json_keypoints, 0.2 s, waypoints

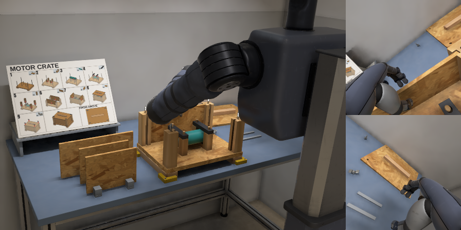R 603 -439 200, 0 0 -100, 100 -1 0, 63, tips 15 8 124, 24 85 125, 6 85 125, -10 40 66, -21 39 59. L 650 -1 174, 3 -3 -100, -100 1 -3, 34, tips 15 -22 125, 24 -71 126, 7 -71 126, -10 -40 66, -22 -39 60. Base. Camera -695 807 737, 81 -47 -35, -49 -87 4
{"right": {"points": [602.9, -438.7, 320.1, 561.6, -438.5, 200.2, 644.1, -439.6, 200.1], "thumb": [15.1, 7.7, 124.1], "index": [23.8, 85.2, 125.3], "middle": [6.1, 85.3, 125.0], "ring": [-9.6, 40.3, 65.9], "little": [-21.1, 38.9, 59.5]}, "left": {"points": [646.1, 3.2, 293.5, 623.1, -0.3, 172.7, 677.2, -0.8, 174.5], "thumb": [15.1, -22.1, 124.8], "index": [23.8, -71.4, 125.6], "middle": [6.5, -71.2, 125.8], "ring": [-9.8, -40.2, 66.5], "little": [-21.7, -39.4, 60.0]}, "base": [0.0, 0.0, 0.000]}

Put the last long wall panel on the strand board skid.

{"right": {"points": [602.8, -438.7, 320.2, 561.3, -438.5, 200.2, 644.2, -439.6, 200.2], "thumb": [15.1, 7.7, 124.0], "index": [23.8, 84.9, 125.6], "middle": [6.4, 84.7, 125.2], "ring": [-9.7, 40.0, 65.4], "little": [-20.9, 38.8, 59.5]}, "left": {"points": [646.4, 6.1, 327.3, 623.0, 2.7, 206.6, 677.1, 2.1, 208.2], "thumb": [14.4, -21.7, 124.8], "index": [23.4, -71.4, 125.7], "ring": [-9.9, -40.0, 66.2], "little": [-21.5, -39.4, 60.1]}}
